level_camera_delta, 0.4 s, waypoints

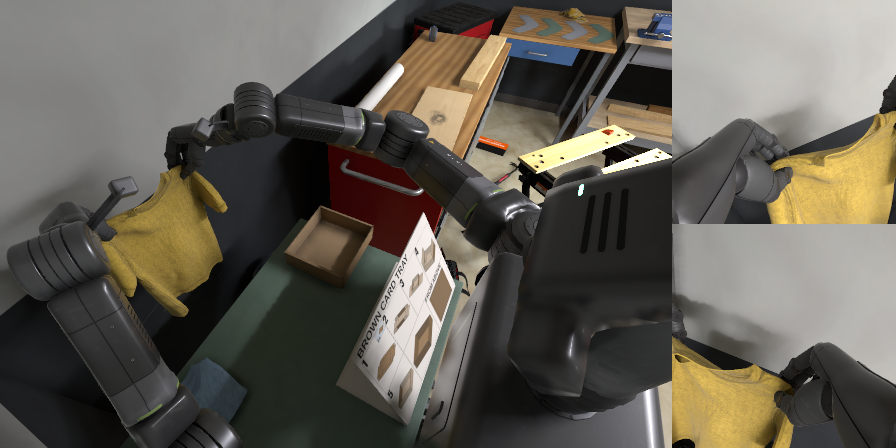R -324 428 506, -43 88 -20, -84 -31 46, 0, tips 16 45 122, 22 58 125, 4 54 123, -13 53 122, -27 55 110. L -406 427 354, -7 88 47, 84 31 -45, 0, tips 15 -47 121, 20 -59 125, 4 -57 124, -12 -54 122, -27 -56 109. Base. Camera 1689, -2 76 65, 100 2 0

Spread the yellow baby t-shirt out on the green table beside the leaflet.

R500500500500500500500t503519491i499485494m500497498r500500500l500500500 L500500500t503482491i500515494m500504498r500500500l500499500 B500500500
